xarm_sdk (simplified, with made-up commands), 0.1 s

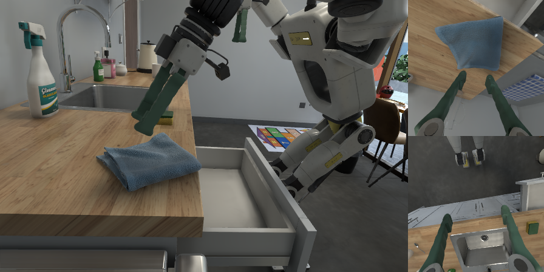R 432 7 1194, 0 0 -100, 0 100 0, 124. L 742 711 1021, 48 6 -87, -25 97 -7, 50. Camera 677 1176 1164, -10 -93 -34, -99 8 8
right.set_servo_cartesian([432.4, 6.7, 1193.9, 179.9, 0.2, 179.8])
right.set_gripper_position(850)
left.set_servo_cartesian([741.8, 711.5, 1021.4, -175.6, 28.8, -163.2])
left.set_gripper_position(343)

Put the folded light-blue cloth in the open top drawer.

right.set_servo_cartesian([432.7, 6.6, 1193.9, 179.9, 0.2, 179.8])
left.set_servo_cartesian([728.4, 719.0, 1028.7, -175.5, 26.3, -158.7])
